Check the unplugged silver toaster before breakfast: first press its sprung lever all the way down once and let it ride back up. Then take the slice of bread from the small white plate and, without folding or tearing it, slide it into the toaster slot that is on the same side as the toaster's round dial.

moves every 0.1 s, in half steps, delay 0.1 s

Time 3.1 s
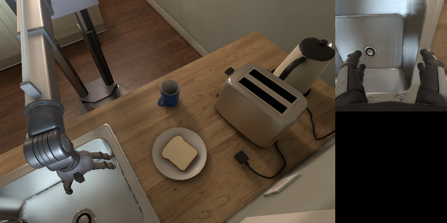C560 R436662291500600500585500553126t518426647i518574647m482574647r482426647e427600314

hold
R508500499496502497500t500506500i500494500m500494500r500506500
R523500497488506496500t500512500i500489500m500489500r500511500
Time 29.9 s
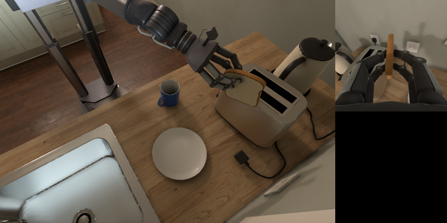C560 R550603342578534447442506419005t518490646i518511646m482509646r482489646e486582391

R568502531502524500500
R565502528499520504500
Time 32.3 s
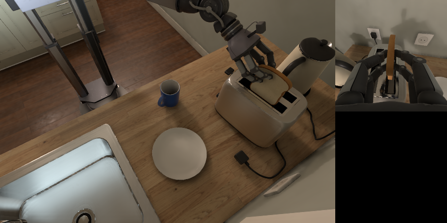C560 R573613350562551440430500428005t518490646i518511646m482509646r482489646e515582400

R504536499514504516500
R504536499516506517500
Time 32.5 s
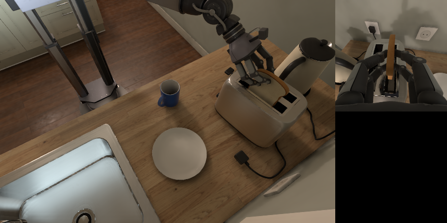C560 R574617350558557442429500429005t518490646i518511646m482509646r482489646e517582398

R504528499514504512500
R502520498509502507500
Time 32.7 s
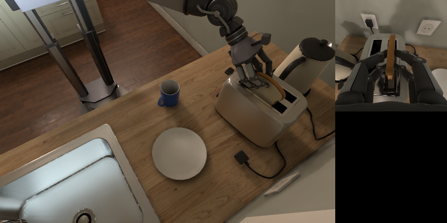C560 R574621350554563444428500431005t518490646i518511646m482509646r482489646e520582397

R500510498505502505500
R500504500
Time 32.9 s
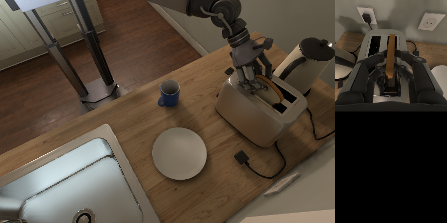C560 R574623350552566446428500431005t518490646i518511646m482509646r482489646e521582396

hold
hold
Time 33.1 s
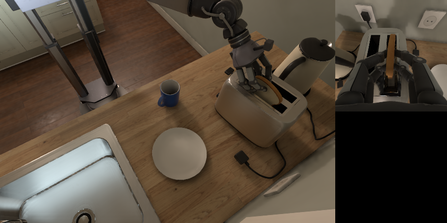C560 R574623350551567446427500431005t518490646i518511646m482509646r482489646e521582396

hold
Rt500499500m500499500
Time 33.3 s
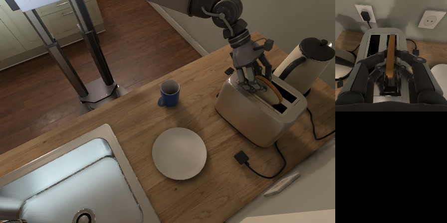C560 R574623350551567446427500431005t518490646i518511646m482509646r482489646e521582396

Rt500494501i500505501m500506501r500495501
Rt500483501i500516501m500518501r500484501
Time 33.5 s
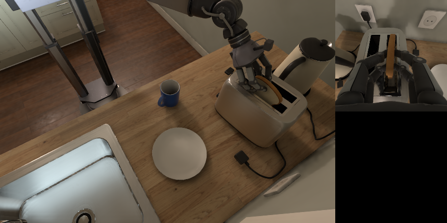C560 R574623350551567446427500431006t518490646i518511646m482509646r482489646e521582396

Rt500477500i500523500m500525500r500477500
Rt500481500i500520500m500521500r500480500
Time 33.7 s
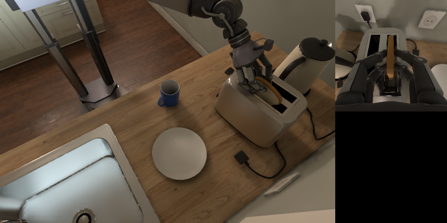C560 R574623350551567446427500431024t518480647i518519647m482518647r482481647e521582396

Rt500489499i500512499r500488499
hold
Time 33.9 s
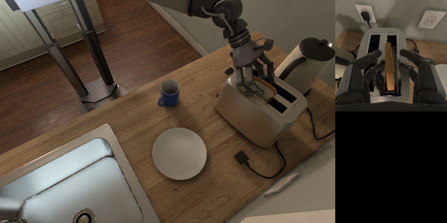C560 R574623350551567446427500431050t518467647i518532647m482532647r482468647e521582396

hold
Rr500499500
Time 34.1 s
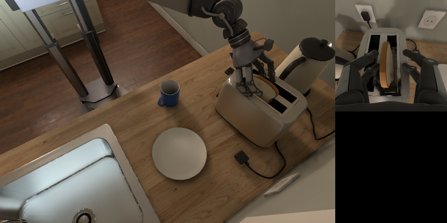C560 R574623350551567446427500431054t518465646i518535647m482535647r482465646e521582396

hold
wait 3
R500492500496500497500
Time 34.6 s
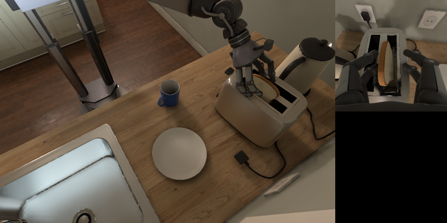C560 R574623350551567446427500431055t518464646i518535646m482535647r482465647e521582396

R498484502491500493500
R495472505488500488500
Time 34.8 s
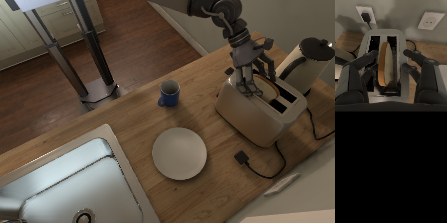C560 R574621350553564444427500431055t518464646i518535646m482535647r482465647e520582397

R491464509484500483500
R479456521481498481500
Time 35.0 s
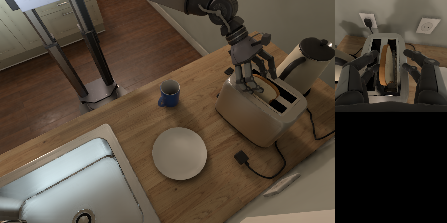C560 R573617350556558441427500431055t518464646i518535646m482535647r482465647e517582400

R466454537481498481500
R452466551486498488500
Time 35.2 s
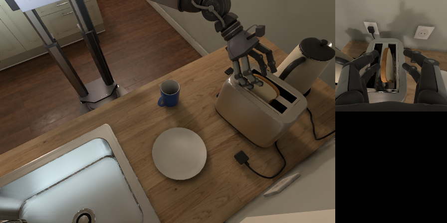C560 R570612354560549437428500431055t518464646i518535646m482535647r482465647e511582405

R442482560493498493500
R438492563496496497500
